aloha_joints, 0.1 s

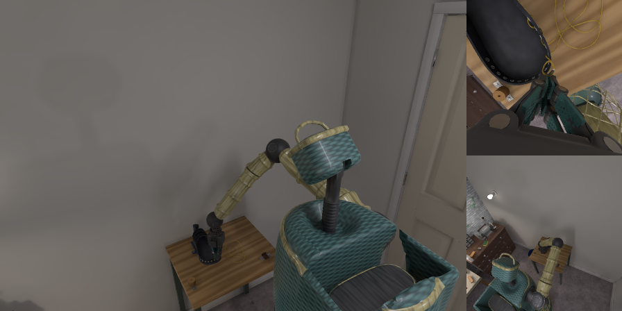R joints 108 -5 40 94 -63 -40 119, 658 165 128, -3 2 -100, -67 -74 0, 1. Torso joints 790. Camera -470 522 1313, 82 -35 -45, -42 -91 -5
[1.890, -0.088, 0.706, 1.633, -1.101, -0.694, 2.073, 0.01, 0.790]

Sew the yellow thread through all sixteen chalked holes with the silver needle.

[1.903, -0.118, 0.680, 1.607, -1.055, -0.667, 2.288, 0.00, 0.789]
